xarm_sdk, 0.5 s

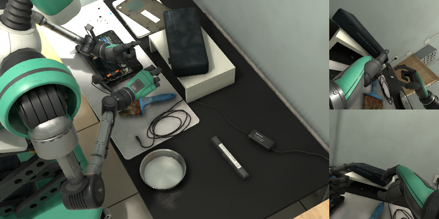R 533 52 146, 57 48 -67, 79 -7 61, 32, tips 15 23 125, 24 70 125, 6 70 125, -10 40 66, -21 39 59. L 512 148 129, -4 -100 3, -100 4 -2, 0, tips 67 -95 80, 23 -42 60, 6 -41 60, -12 -35 48, -29 -43 57. Camera 126 -988 1412, 24 56 -79, 88 -47 -6
right.set_servo_cartesian([533.2, 52.2, 145.9, 137.4, -24.9, 106.0])
right.set_gripper_position(283)
right.move_thumb(14.6, 23.1, 124.6)
right.move_index(23.6, 69.9, 125.2)
right.move_middle(5.9, 70.4, 124.8)
right.move_ring(-9.7, 40.5, 65.9)
right.move_little(-21.4, 38.8, 59.4)
left.set_servo_cartesian([511.7, 147.9, 129.2, -34.7, -88.1, 122.5])
left.set_gripper_position(0)
left.move_thumb(66.9, -94.5, 79.7)
left.move_index(22.7, -42.1, 59.5)
left.move_middle(5.5, -40.9, 60.0)
left.move_ring(-11.7, -34.6, 48.1)
left.move_little(-28.9, -43.5, 57.2)

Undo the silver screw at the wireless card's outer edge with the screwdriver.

right.set_servo_cartesian([533.9, 52.5, 145.2, 137.5, -24.8, 106.0])
right.set_gripper_position(280)
right.move_thumb(15.0, 22.9, 123.9)
right.move_index(23.5, 69.5, 125.5)
right.move_little(-21.3, 38.9, 59.1)
left.set_servo_cartesian([535.7, 151.6, 122.0, -4.3, -87.0, 114.4])
left.move_thumb(65.0, -95.7, 79.5)
left.move_index(22.7, -44.5, 55.9)
left.move_middle(5.2, -43.6, 55.7)
left.move_ring(-11.8, -37.6, 47.5)
left.move_little(-29.1, -44.6, 56.9)
